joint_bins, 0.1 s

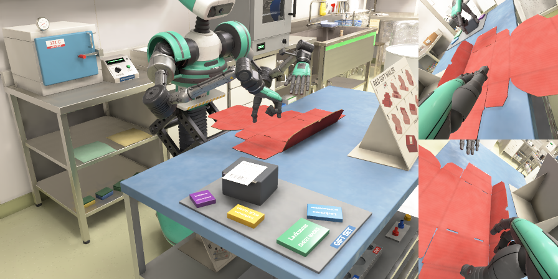R joints 64 46 -36 92 90 -86 -38, 542 -190 957, -1 2 -100, 31 95 2, 44, tips 38 14 125, 16 103 122, 6 44 89, -10 39 72, -21 39 61. L joints 13 41 16 125 84 -99 -35, 394 250 922, 1 -9 -100, -43 90 -9, 28, tips 56 -104 74, 26 -140 101, 4 -154 102, -17 -142 101, -40 -122 86. Torso joints 211. Base. Camera 1266 -1239 1424, -64 66 -39, 73 68 -3

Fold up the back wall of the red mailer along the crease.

128 128 128 128 128 128 128 107 125 146 116 130 133 122 129 155 116 127 163 123 120 160 134 128 128 128 128 128 128 128 75 128 128 128 128 128 128 128 128 128 128 128 128 128 128 128 128 128 128 128
